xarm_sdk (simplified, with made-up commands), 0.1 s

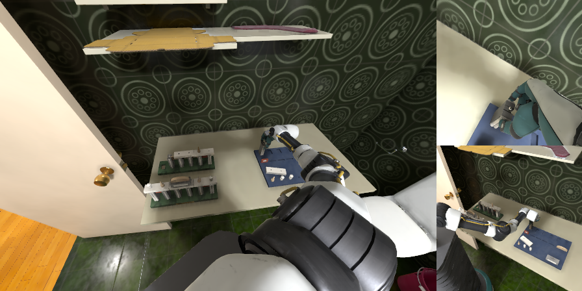R 388 -684 97, 9 15 -98, 87 -49 0, 20, tips 15 22 124, 15 71 126, 7 43 74, -10 40 66, -22 39 59. Base. Head -38 46. Camera 53 -57 764, 55 -43 -72, -62 -79 0
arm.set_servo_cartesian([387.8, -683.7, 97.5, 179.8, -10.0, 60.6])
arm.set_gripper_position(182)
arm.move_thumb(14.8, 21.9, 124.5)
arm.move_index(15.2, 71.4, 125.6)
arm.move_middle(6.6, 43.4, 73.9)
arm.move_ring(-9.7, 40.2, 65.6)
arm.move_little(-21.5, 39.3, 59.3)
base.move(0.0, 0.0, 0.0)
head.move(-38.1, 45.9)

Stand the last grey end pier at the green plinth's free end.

arm.set_servo_cartesian([388.0, -684.0, 99.6, 179.8, -10.0, 60.6])
arm.set_gripper_position(40)
arm.move_thumb(16.9, 40.9, 119.5)
arm.move_index(18.2, 51.0, 119.6)
arm.move_middle(6.6, 43.4, 71.5)
arm.move_ring(-9.7, 40.2, 62.7)
arm.move_little(-20.6, 39.3, 56.4)
base.move(-0.1, -0.1, 0.0)
